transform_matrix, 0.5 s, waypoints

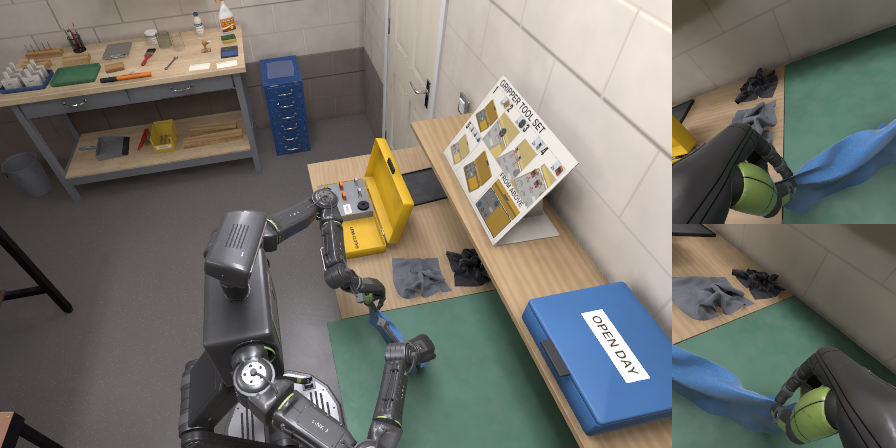R 486 -100 123, -8 21 -97, 94 34 0, 0, tips 16 39 122, 17 52 123, 7 45 63, -10 43 56, -22 42 51. L 416 78 124, 8 -21 -97, -94 -33 0, 0, tips 16 -39 123, 16 -54 124, 7 -44 65, -10 -42 58, -21 -41 52. Base. Camera 207 -699 1397, 8 68 -73, 98 -18 -6
right matrix: -0.332 0.940 -0.080 0.486 0.916 0.341 0.211 -0.100 0.225 -0.003 -0.974 0.123; gripper: 0.000; thumb: 0.016 0.039 0.122; index: 0.017 0.052 0.123; middle: 0.007 0.045 0.063; ring: -0.010 0.043 0.056; little: -0.022 0.042 0.051
left matrix: 0.321 -0.944 0.077 0.416 -0.920 -0.330 -0.210 0.078 0.224 -0.004 -0.975 0.124; gripper: 0.000; thumb: 0.016 -0.039 0.123; index: 0.016 -0.054 0.124; middle: 0.007 -0.044 0.065; ring: -0.010 -0.042 0.058; little: -0.021 -0.041 0.052
base: 0.000 0.000 0.000

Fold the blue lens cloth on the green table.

right matrix: -0.331 0.940 -0.080 0.498 0.916 0.341 0.211 -0.096 0.226 -0.003 -0.974 0.124; thumb: 0.016 0.046 0.120; index: 0.018 0.046 0.121; ring: -0.011 0.042 0.056; little: -0.021 0.042 0.051
left matrix: 0.321 -0.944 0.077 0.427 -0.920 -0.330 -0.210 0.082 0.224 -0.004 -0.975 0.125; thumb: 0.016 -0.043 0.122; index: 0.017 -0.051 0.123; middle: 0.007 -0.045 0.065
